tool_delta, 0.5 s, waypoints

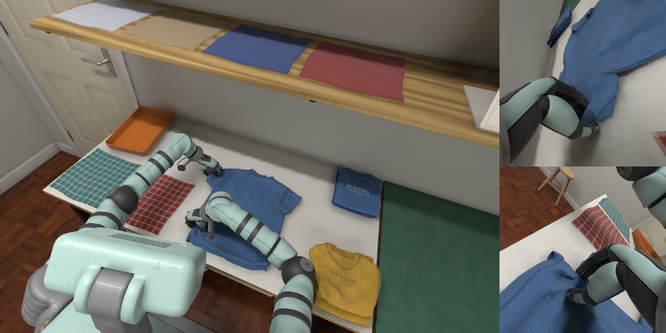R -148 828 454, 0 100 1, -93 0 38, 25, tips 13 20 105, 18 58 105, 4 58 105. L -121 828 706, 3 100 7, -100 3 -3, 25, tips 13 -21 104, 18 -59 105, 4 -58 105. Base. Camera 1641, 4 74 67, 100 -5 0

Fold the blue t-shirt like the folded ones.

R500494502500500500484t500508500i500490500m500491500 L499494501500500500484t500492500i500508500m500509500
